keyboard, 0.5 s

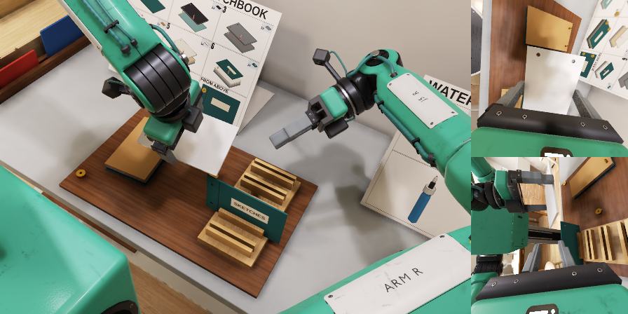R 114 548 511, -82 46 -34, 20 78 60, 36. L -54 576 545, 12 91 39, 38 -41 83, 100. Base. Camera 771, 5 76 65, 100 -7 0

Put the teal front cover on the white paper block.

R> d16 f8 s66 i18 e4 l7 L> a39 f35 w40 k4 e27 j7 x10
